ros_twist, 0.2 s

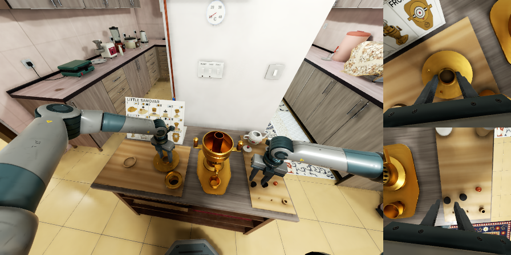R 423 -346 880, 0 0 -100, -41 -91 0, 44. L 603 136 832, 0 0 -100, -51 -86 0, 58. Camera 139 -5 1520, 73 -3 -68, -4 -100 0

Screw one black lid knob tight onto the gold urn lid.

right_twist: {linear: {x: -0.001, y: 0.001, z: -0.025}, angular: {x: -0.02, y: -0.02, z: 0.02}}
right_gripper: {position: 0.044}
left_twist: {linear: {x: 0.001, y: 0.000, z: 0.034}, angular: {x: 0.01, y: 0.00, z: 0.02}}
left_gripper: {position: 0.047}
